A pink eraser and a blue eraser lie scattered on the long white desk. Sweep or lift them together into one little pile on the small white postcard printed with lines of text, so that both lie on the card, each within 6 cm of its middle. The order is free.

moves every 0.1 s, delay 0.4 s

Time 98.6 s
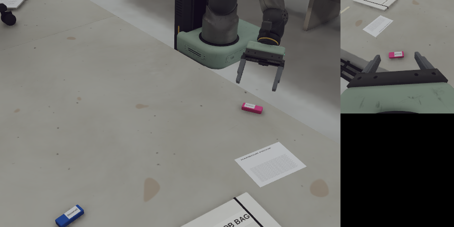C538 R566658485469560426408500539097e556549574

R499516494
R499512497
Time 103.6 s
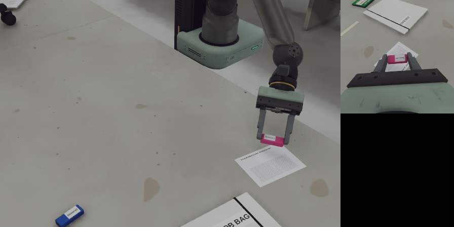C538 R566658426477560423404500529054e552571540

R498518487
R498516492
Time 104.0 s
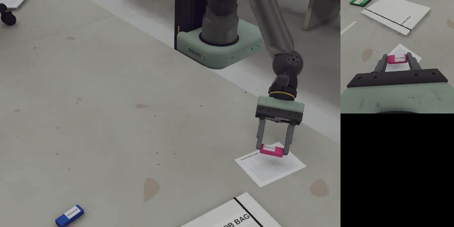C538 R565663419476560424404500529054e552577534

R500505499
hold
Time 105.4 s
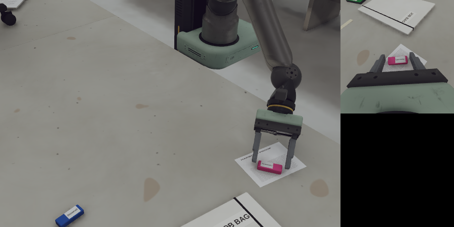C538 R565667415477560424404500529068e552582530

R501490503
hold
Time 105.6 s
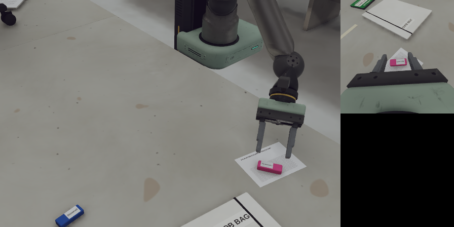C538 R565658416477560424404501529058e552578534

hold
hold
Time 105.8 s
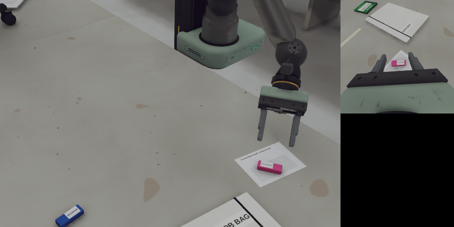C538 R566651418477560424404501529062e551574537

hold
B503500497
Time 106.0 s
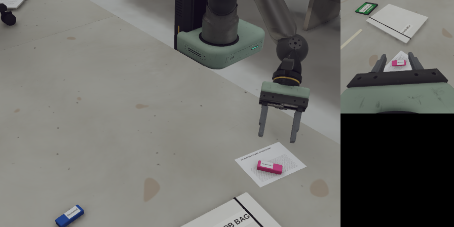C538 R566650418477560424404500529062e551573539

B511500487
B523500473
B536501459
B546502448
B553504439
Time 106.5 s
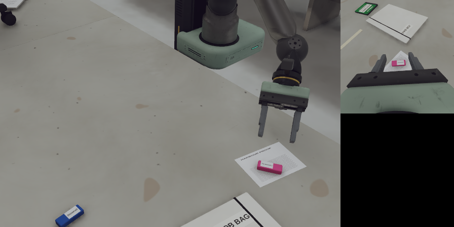C538 R565650418477560424405501530062e551573538

B558507433
B561510430
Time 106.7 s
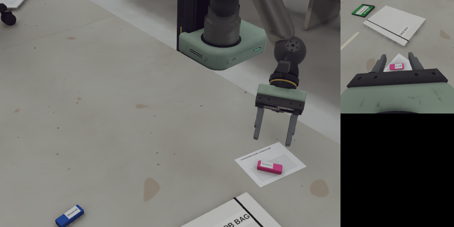C538 R561650414474560425406501533062e551573535

B560514430
B556517433
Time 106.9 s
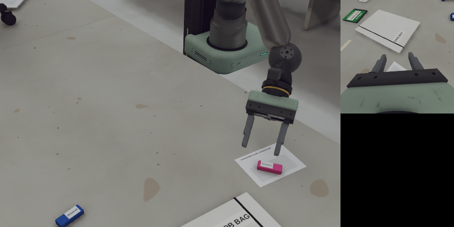C538 R552650406468560427409501541062e551573527

B550517440
B542516448
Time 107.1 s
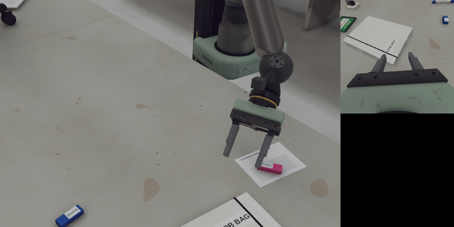C538 R539650398460560431413501550062e552573518

B531515459
B521511472
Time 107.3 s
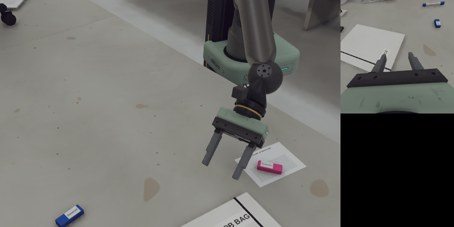C538 R527650391453560436419500559062e552573509

B510505486
hold
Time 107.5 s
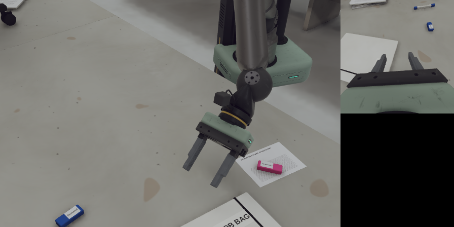C538 R518650388448560439424500565062e553573502

R500498501500500500500
hold
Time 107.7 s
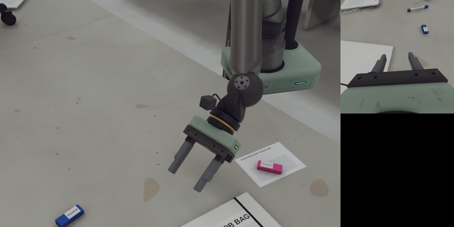C538 R509650385443560444430500572062e554573498

R500500500
hold
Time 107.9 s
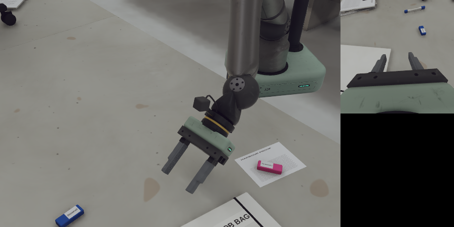C538 R506650385442561446432500573062e554573496

hold
R498500500
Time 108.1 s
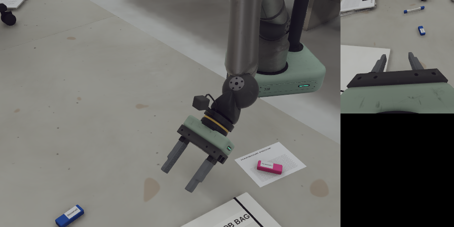C538 R506650385442560446432500573062e554573497

R488502501
R476503502499499501500
R464504502498499502500
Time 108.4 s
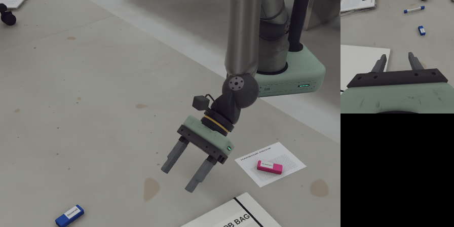C538 R506650385442561446432500573062e554573497

R457504503498498502500
R453504503498498502500
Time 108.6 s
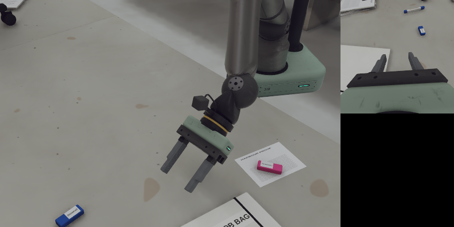C538 R505650385442560446432500573062e554573497

R452503504498499502500
R453505503498498502500
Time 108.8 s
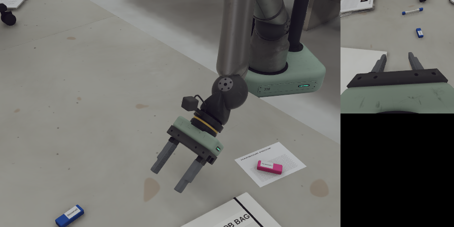C538 R499651386442559445431500573062e552574497

R453506503498498502500
R456508503498499502500
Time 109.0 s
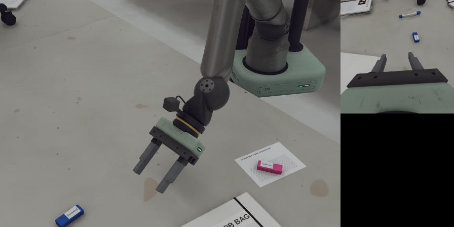C538 R488652387441558443431500572062e548576497

R462509503498499502500
R471509502
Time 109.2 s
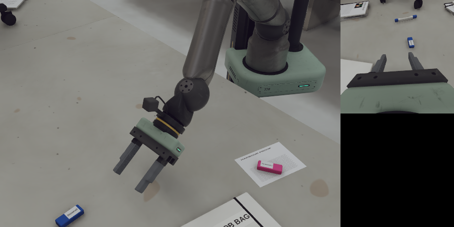C538 R478653387441556442430500571062e543579497

R479508501499499501500
R490505500
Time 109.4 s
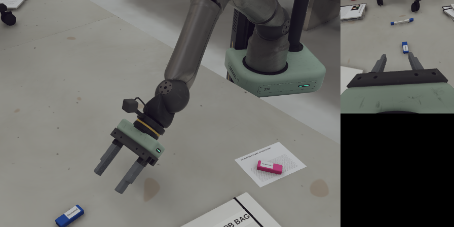C538 R467654388441554440429500570062e539583497

hold
hold
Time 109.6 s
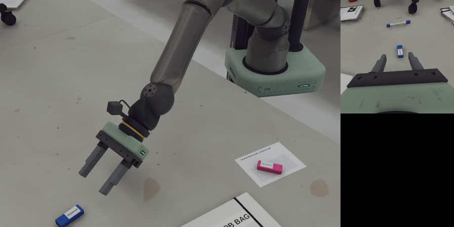C538 R459656389441553439428500570062e535588497

hold
R493507489
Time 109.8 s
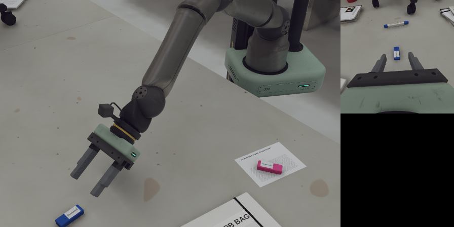C538 R456658389441552438428500569062e532591497

R486515479
R486523480
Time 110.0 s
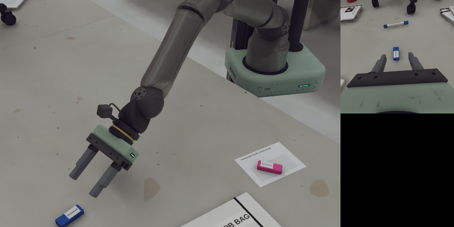C538 R455658389441552438428500569062e532591497

R489521487
R494519491500500501500
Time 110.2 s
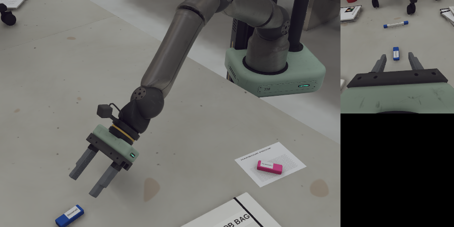C538 R455658388441552438428500569062e532591497

R497515495
R499507498
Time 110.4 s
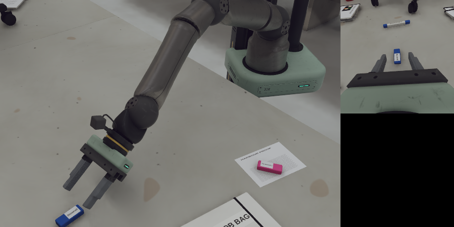C538 R452663383441553439428500569062e529599494

hold
hold
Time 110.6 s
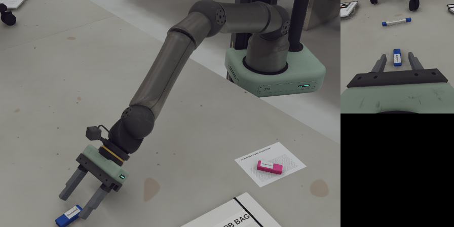C538 R450668381441553439428500569062e527607492

hold
R500500500500500500460
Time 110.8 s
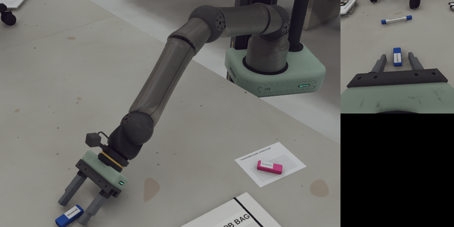C538 R449671380441552439428500569062e527610490

R500500500500500500460
R500500500500500500460
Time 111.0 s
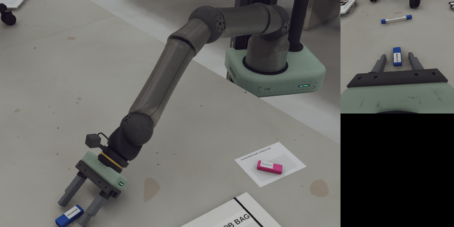C538 R449671380441552439428500569062e527610490

R500500500500500500489
hold
hold
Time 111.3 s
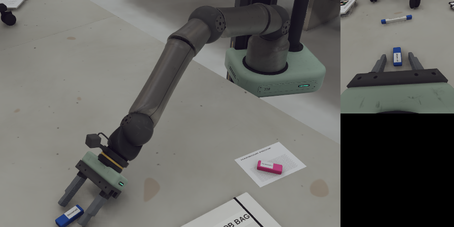C538 R449671380441552439428500569054e527610490

R503491501
R507481504
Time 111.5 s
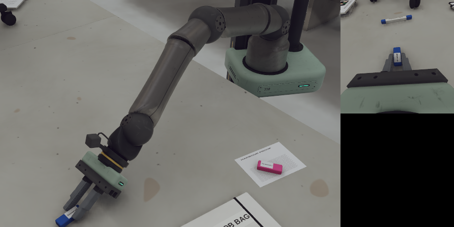C538 R449671380441552439428500569021e527610490

R517474509
R527472513501501499500
R537474517
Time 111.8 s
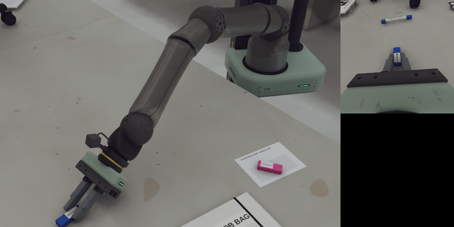C538 R449671380441552439428500569020e527610490

R543480520502501498500e524453515
R546484521502501498500e522458518
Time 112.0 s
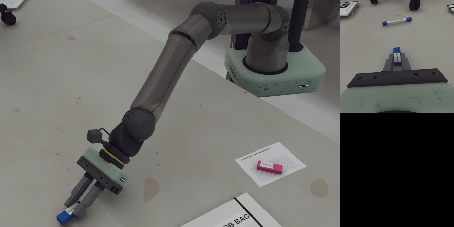C538 R451666381441552438428500569020e528606491

R546488522502501498500
R549492521502501497500
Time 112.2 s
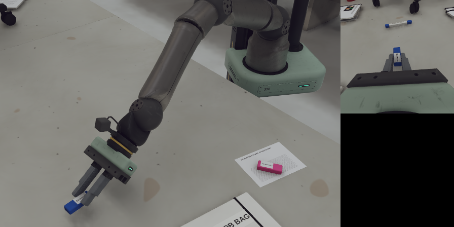C538 R457660383441552439428500569020e532596493

R549494521503501497500
R549495521
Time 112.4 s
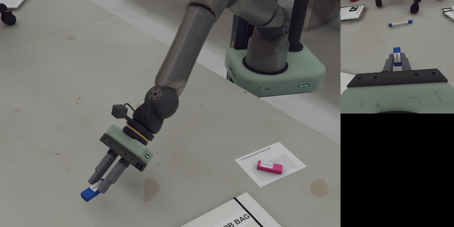C538 R466655387441553440428500570020e538585496

R549497521502500498500
R549498521502501498500
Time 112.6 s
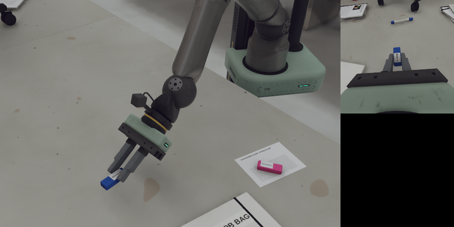C538 R476652392441555441429500570020e543577500

R549499521
R549500521
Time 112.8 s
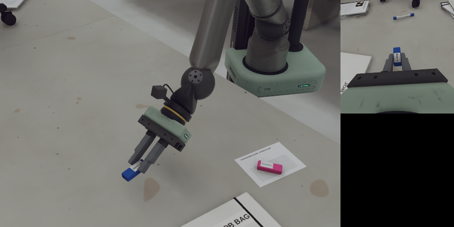C538 R487651397442557442429500571020e548570504

R549501520
R549502520500501500500
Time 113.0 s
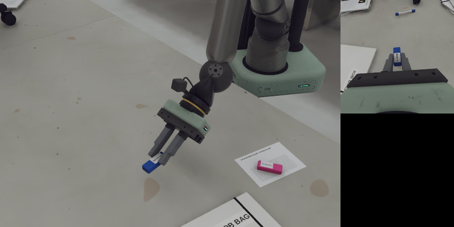C538 R498650402442558442429500571020e553565507

R549503520499501501500
R549504520499501502500e516492508
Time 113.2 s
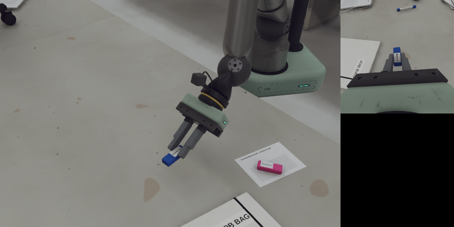C538 R509649407442559443430500571020e559560510

R548504520499501502500
R548505520499501502500
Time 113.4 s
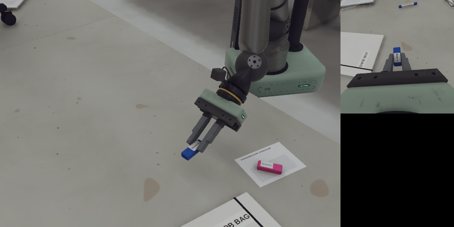C538 R519649411442559443430500571020e564557513

R549506520498501502500
R548508520
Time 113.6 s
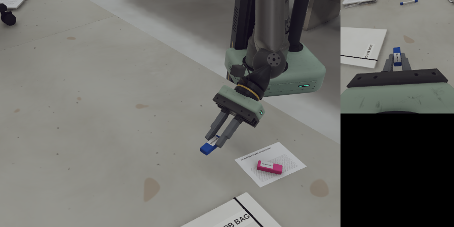C538 R530650416442558443430500572020e569554516

R547509520499500501500
R544510518499500501500
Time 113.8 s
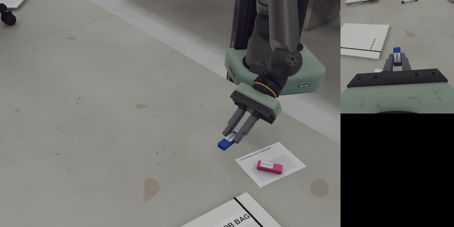C538 R541651421440556443431500572020e572553517

R540510517499501501500
R532509513
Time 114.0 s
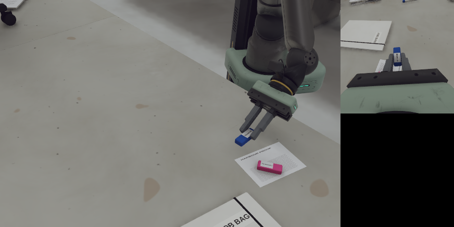C538 R552652425439555443431500573020e576552517

R523508509e504504490
R511505505
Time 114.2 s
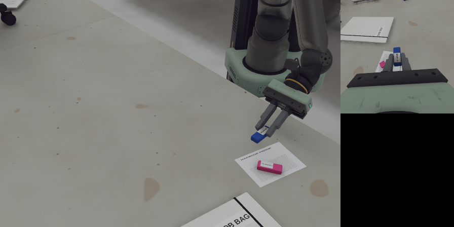C538 R563654430439554442431500573020e580551517

hold
hold
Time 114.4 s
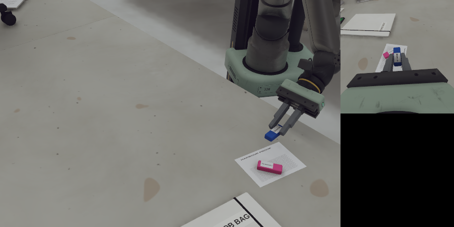C538 R572656434438552442432500573020e583552515

hold
R490507491
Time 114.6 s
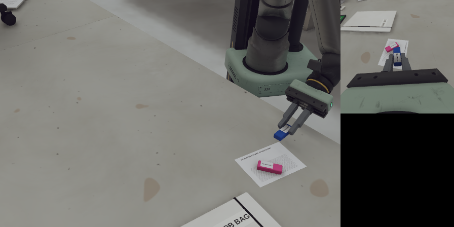C538 R577658436438552442432500573020e584553513

R481515482
R481521483
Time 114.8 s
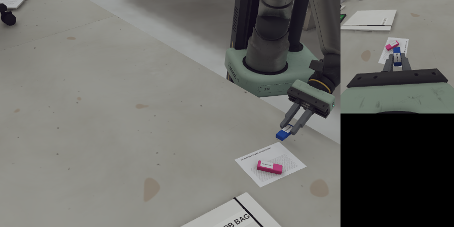C538 R578658436438552442432500573020e584553512

R487522489
R493519493
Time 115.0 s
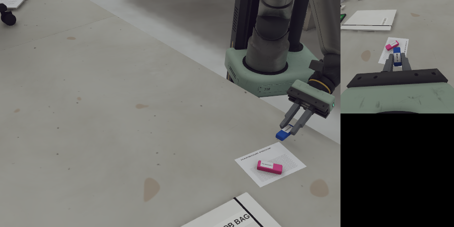C538 R577658436438552442432500573020e584553512

R497514496
R499508499
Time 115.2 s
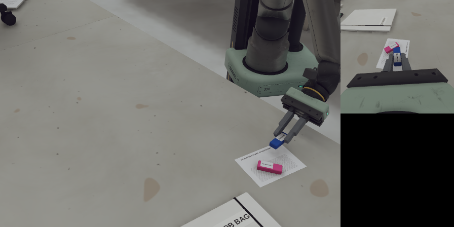C538 R572663431437553442432500574020e581556508

hold
hold
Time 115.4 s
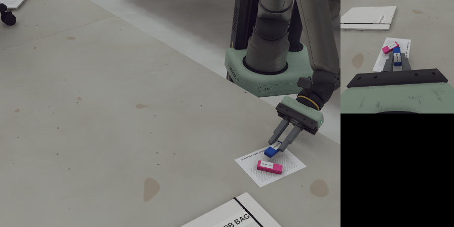C538 R570667429437553442432500573020e579559503

hold
R500500500500500500514
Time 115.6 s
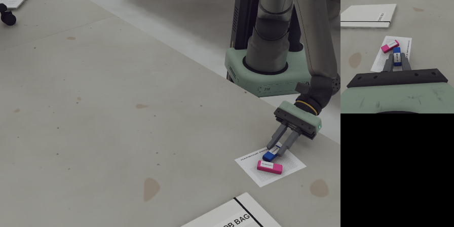C538 R570670428438553442432500573020e578561500

hold
hold
hold
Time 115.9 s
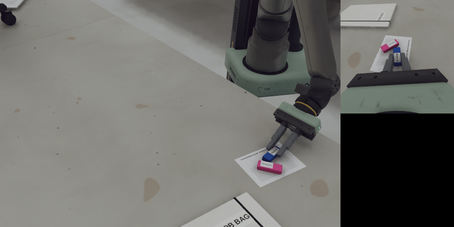C538 R570670429438552442432500573020e578562499

R501494500
R502484501
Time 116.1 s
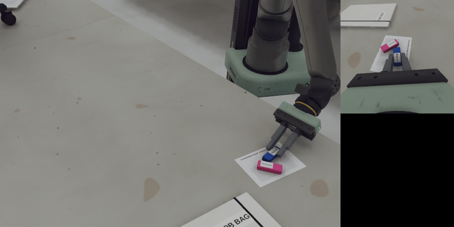C538 R570670429438552442432500573034e578562499

R505473505500500500513
R510464510
